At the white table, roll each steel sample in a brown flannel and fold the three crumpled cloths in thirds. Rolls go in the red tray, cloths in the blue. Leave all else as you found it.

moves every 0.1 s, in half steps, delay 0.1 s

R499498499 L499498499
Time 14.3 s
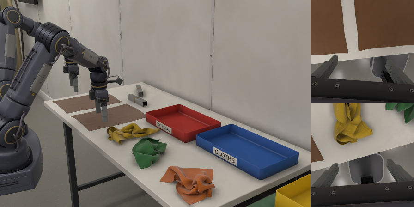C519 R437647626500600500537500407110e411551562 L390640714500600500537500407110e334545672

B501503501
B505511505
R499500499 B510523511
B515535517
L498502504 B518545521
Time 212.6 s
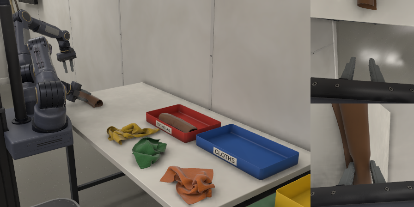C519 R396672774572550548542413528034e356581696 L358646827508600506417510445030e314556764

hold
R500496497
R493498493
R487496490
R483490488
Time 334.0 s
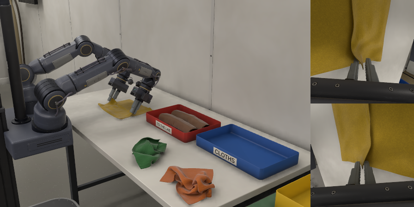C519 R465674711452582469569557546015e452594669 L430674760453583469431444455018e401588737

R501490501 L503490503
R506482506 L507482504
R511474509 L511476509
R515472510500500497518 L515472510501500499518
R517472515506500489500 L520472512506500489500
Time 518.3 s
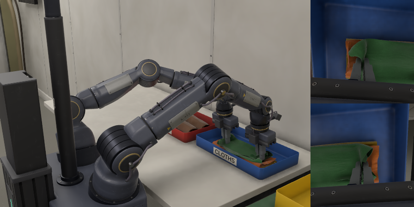C519 R597672572511599508556500417004e539579520 L572672611511599508555500417005e489594609

hold
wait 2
R499498499499500499516 L497498500500500500515
hold
R499498499 L496498501
hold
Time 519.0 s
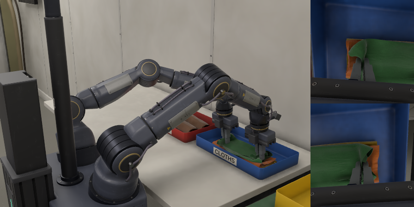C519 R597672573512599508556500417004e539579520 L571672612511599508555500417005e489594609

R502498493 L493498507
R505498487 L490498513
R510500482 L485500519
R512500478 L481500524
R515498475 L480500528
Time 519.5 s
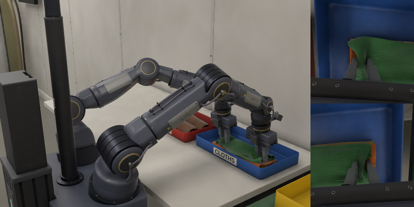C519 R599673570512599507556500417020e539579519 L570672614511599508555500417020e487593611

R513496476 L480498525e484498527
R512498480 L483498522e488498520
R509496483 L485496519e490498515
R505488487 L488488511
R500478494 L493478504
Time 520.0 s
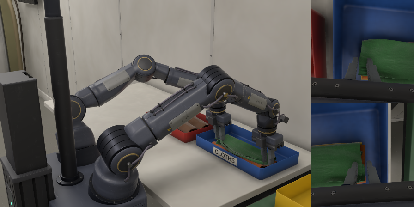C519 R602673565512599507556500417020e541579516 L566672620511599508555500417020e484591616

R497466497 L494466500
R496456498500500500520 L494456497500500500520
R490448496500500503500 L492450494499500501500
R485444495497500506500 L487446490496500504500
R478442494496500507500 L485442484496500507500
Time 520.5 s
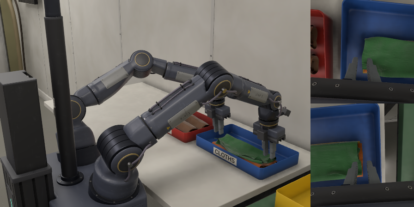C519 R602664564511599508556500417026e539575514 L564664620511599507555500417020e481586617

R472438494496500507500 L482436478496500507500
R465432492496500507500 L479430473496500507500
R463430494496500507500 L478430471496500507500
R473452495 L483454480
R489482497499500501500 L492482491
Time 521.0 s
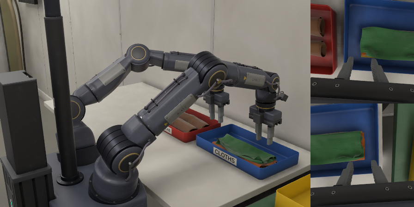C519 R595647562505600504556500417040e533567512 L560647615505600503555500417040e479579614

hold
hold
R497498500
hold
R496504501500500497497 L494506497503500494497
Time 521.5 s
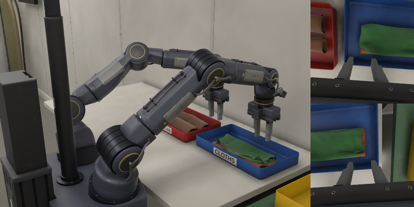C519 R594645561504600503556500417040e533566511 L559645614504600503555500417040e478578613

R493518504504500493497 L492518491507500487500
R490526504507500490500 L486528488512500483500
R489530503509500489500 L483530485513500479497
R487530504507500487500 L483530483513500479500e473472504
R489530505507500487497 L485528484513500479497
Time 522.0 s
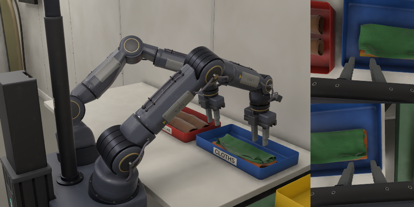C519 R592651562511599508556500417037e531564509 L557651611517598512555500417034e473571614

R490528507507500487500 L486530486513500479500
R490530504509500489497 L485530484513500479497
R490522504506500492500 L486522486510500485500
R493510501503500494497 L492508494504500493496
R496500501501500499500 L497500500
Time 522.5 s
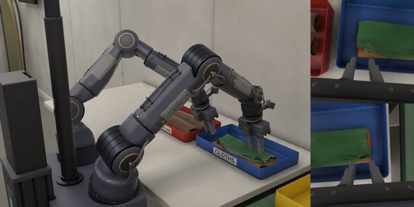C519 R590658564520597514556500417028e529562508 L554658607532592522555500417024e469565611

R499498499500500500497
hold
R497498500500500500497
hold
R499498501500500500497
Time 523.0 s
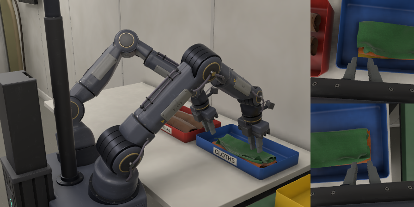C519 R590658564521597514556500417022e529562508 L554658608532592522555500417024e469565611

hold
R499498499500500500497
hold
R497498500500500500497
hold
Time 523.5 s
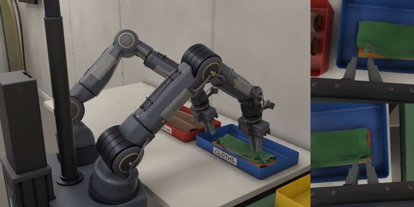C519 R590658564520597514556500417013e529562508 L554658608532592522555500417024e469565611

R497498500500500500497
hold
R499498499500500500497
hold
R500502506500500500497 L500502497
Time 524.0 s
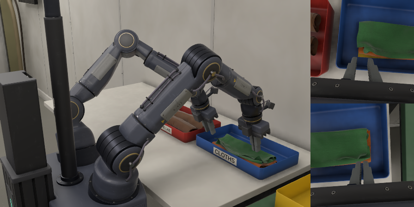C519 R590658564520597514556500417004e529562508 L554658608532592522555500417024e469565611

R508514526497500503500 L510514493
R513526543494500508500 L519526491
R513534543491500511500 L520530492
R509530530493500510500 L516528496
R504526516497500506500 L511524500
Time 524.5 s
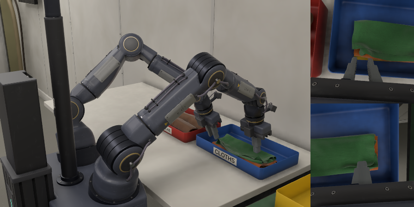C519 R593664571514599509556500417000e534569516 L558664606532592522555500417024e473568610

R501526504 L510524504
R500526500500500500500 L508524506
R500522500 L507522507
R500518500 L506518506
R500510497 L503510506
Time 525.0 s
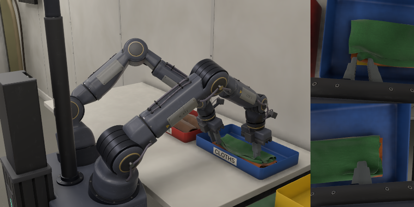C519 R594671573512599508556500417000e537575519 L560670607532592522555500417024e477573609

R499506493 L497504506
R499502487 L493500507
R498500483 L490498510
R496498479 L488498514
R495498477 L487498515
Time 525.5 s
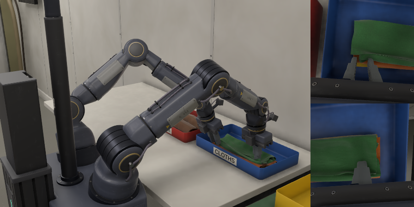C519 R594673570512599508556500417000e537575518 L560671609532592522555500417024e477573610

R496498476 L486498514
R496498476 L487496512
R495498477 L490496513
R495498477e503498480 L488494511
R495498477 L487492510
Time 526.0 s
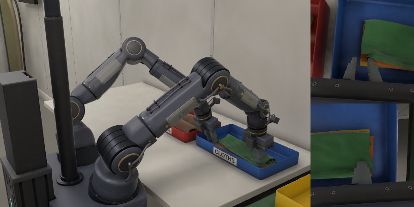C519 R593673564513599508556500417000e537573514 L557671613532592522555500417024e475572612

R495496480 L489490508
R495494483 L491488505
R496486487 L490484501
R496474490 L487478498
R493462493 L486470494e484486507
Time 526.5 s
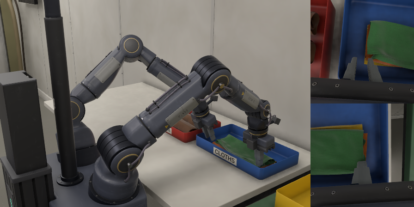C519 R593671559513599508556500417000e536571510 L555668614532592522555500417024e472570614

R490456496 L486464491
R489452497 L487460490497500506500
R486448500 L489458488493500510500
R483444505 L492452486491500511500
R481446509 L496452484493500510500
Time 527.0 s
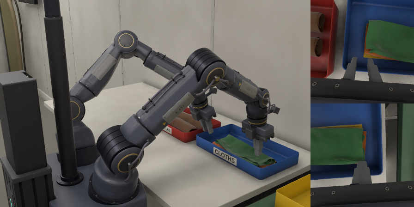C519 R590659559513599508556500417000e532565507 L552658612528594519555500417024e468566615

R486466505 L496470487
L497490494
hold
hold
hold
hold
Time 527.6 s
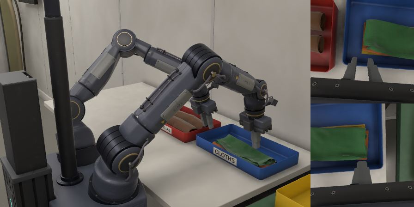C519 R588653560513599508556500417000e529561506 L552653610525595516555500417024e467565615

L499500501
L500500503
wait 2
R498502504
R505516526499500501500 L501504499507500490500
R512532547497500503500 L506510497515500481500
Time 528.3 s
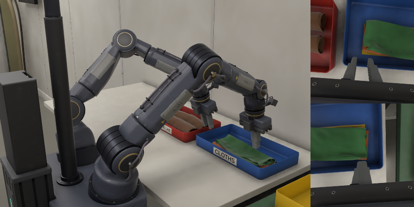C519 R588654560513599508556500417000e529562506 L552653610525595516555500417024e467565615

R513540554497500503500 L507512496516500476500
R512538547497500503500 L507510496516500473500
R508536537498500504500 L507510496516500473500
R504534524 L506510494518500475500e509488455
R503532511 L506510494518500475500e515492449
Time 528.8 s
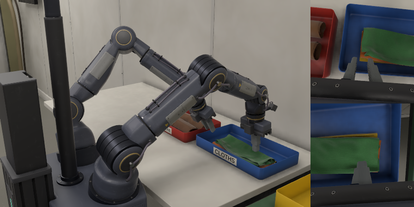C519 R592663572509599506556500417000e535572518 L554657610544585529555500417024e467560606

R501528504500500500500 L506510494516500476500e518494444
R500528500 L504510496515500475500e522500445
R500528500 L504510496515500475500e522508457
R500524500 L503504497510500485500
R500520500 L501500499504500493500
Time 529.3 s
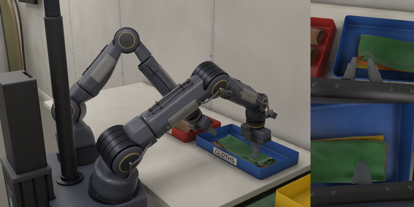C519 R593672573508600506556500417000e538578521 L556660608561569540555500417024e471559593

R497512500
R497504500
hold
hold
L497516503
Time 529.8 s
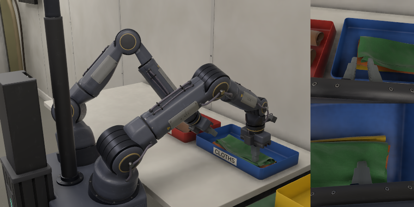C519 R593675573508599506556500417000e538579521 L556660608563566542555500417024e472560592

R497500500 L496532507
L496538510
R499502499 L498530507
L498524504
L501516501
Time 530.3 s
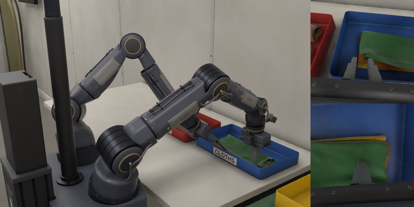C519 R593675573508599506556500417000e539579521 L556668610563566542555500417024e475564594

L503512503
L503508503
L504506504
L504504504
L507502507
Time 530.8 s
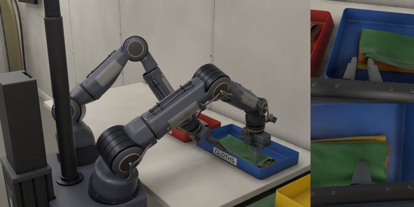C519 R593675573508599506556500417000e539579521 L558671611563566542555500417024e478567595

L508500506
L510498507
L508498506
L511498506
L511498506
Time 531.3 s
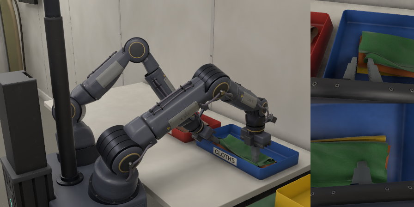C519 R593675573508599506556500417000e539579521 L560671612563566542555500417024e479568595

L511496506
L511496506
hold
hold
hold
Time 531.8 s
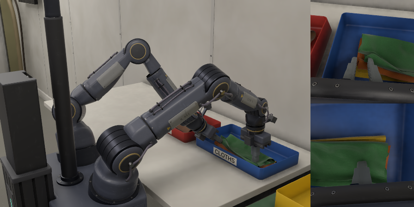C519 R593675573508599506556500417000e539579521 L563671614563566542555500417024e479569595

L494498506
L491498511e499498501
L490498515
L490498513
L488498514
L488496511
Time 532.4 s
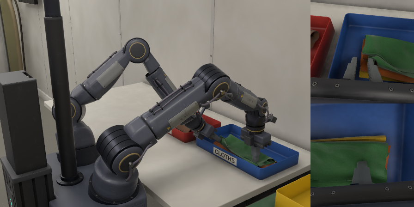C519 R593675573508599506556500417000e539579521 L561671616563566542555500417024e479568597

L490492510
L490488510
L489484508
L489480505
L489476505497500503500
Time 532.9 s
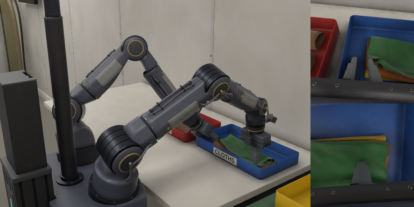C519 R593675573508599506556500417000e539579521 L559669619563566541555500417024e476566599

L486474505496500507500
L486472505494500508500
R497498500 L486472503494500508500
R497490500 L487474501491498514500
R497482500 L489478497488498520500
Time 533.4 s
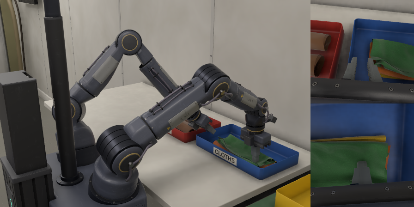C519 R593675573508599506556500417000e539579521 L556662620559571539555500417024e471560597

R496474498 L490480493484500524500
R496462498 L486480491482500528500
R492448497 L486476488480500531500
R486438491 L488474484480502531500
R476428487 L489474483480502531500
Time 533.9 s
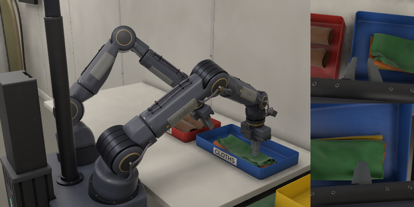C519 R592667573508599506556500417000e537575519 L554657619541586529556500417024e465560608

R469418482 L491474481480500531500
R471428481 L492476483482500525500
R483460488 L495488489490500515500
hold
L500500500500500500500
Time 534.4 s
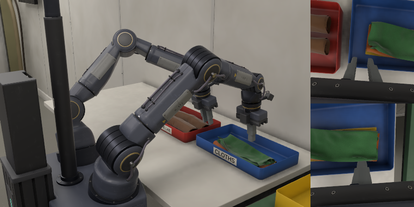C519 R586651569509599506556500417000e530564513 L552651615521597514556500417024e467565614

R497498500
R503506509503500500500 L508502500
R512524530510500502500 L530510499497500497500
R522542546514500503500 L551518498496500498500
R522546549515502505500 L554520498494500500500
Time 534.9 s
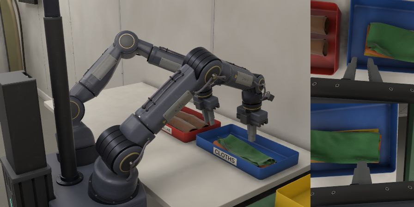C519 R588653572508599509556503417000e532567515 L555652615521597513556499417024e469567614

R517542541518502505500 L550522497493500498500
R511538531518500505500 L542522498494500497500
R507538521514500503500 L535524499494500497500
R503540514 L530524499494502497500
R501538507 L521526502496500498500
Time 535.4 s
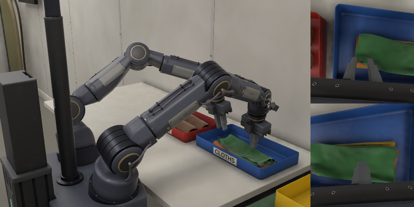C519 R592665582503597523555517418000e539577517 L568658614522597508555494417024e479579613

R501538504 L516530502
R500532503 L510536502501500501500
R499526501 L507540502
R497514500 L504536502503500503500
R497506500 L503528503501500504500
